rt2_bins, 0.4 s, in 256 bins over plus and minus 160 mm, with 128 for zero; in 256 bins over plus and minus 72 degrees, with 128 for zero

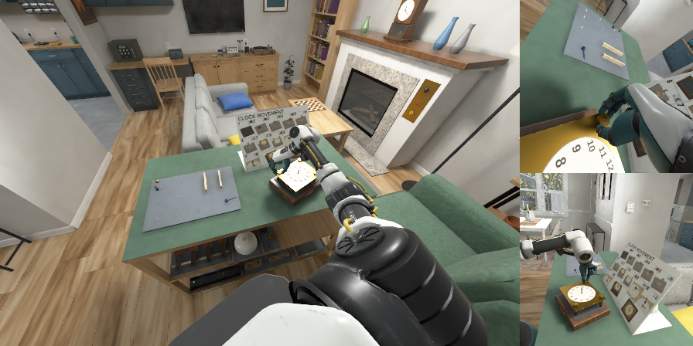R 483 -470 98, -1 0 -100, 67 74 -1, 17, tips 15 30 124, 24 62 126, 6 63 125, -10 40 64, -21 40 57. Base. Head -35 46. Camera 58 -52 698, 57 -40 -72, -58 -81 0

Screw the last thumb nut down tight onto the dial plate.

0 128 128 128 128 128 63 249 128 128 128 128 127 128 128 126 127 128 128 126 129 129 127 128 128 128 128 128
